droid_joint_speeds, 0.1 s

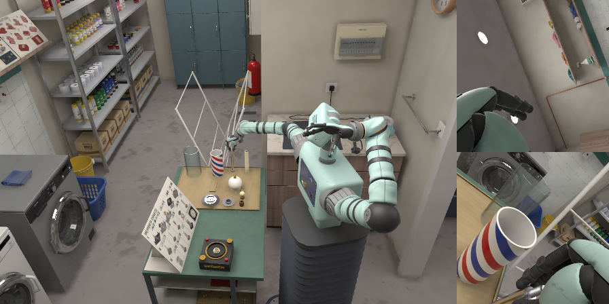R joints -19 71 16 67 87 -51 16, 282 -747 1045, 0 0 -100, 82 -57 0, 11, tips 13 25 105, 21 47 106, 5 50 106. L joints 160 93 -54 126 138 -132 52, 153 255 1711, 81 55 -21, -58 69 -44, 81, tips 13 10 103, 18 -89 104, 3 -90 105. Torso joints 445. Base. Camera 548 1127 2340, -11 -81 -57, -98 17 -6

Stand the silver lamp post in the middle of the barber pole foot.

[0.00, 0.00, 0.00, 0.00, 0.00, 0.00, 0.00, 1.00, 0.009, 0.066, -0.019, 0.003, -0.029, -0.007, 0.000, -0.027, -0.011, 0.00, 0.00, 0.00, 0.00, 0.00, 0.00, 0.00, 0.00, 0.000, 0.000, 0.000, 0.000, 0.000, 0.000, 0.000, 0.000, 0.000, 0.000, 0.000, 0.000, 0.00]
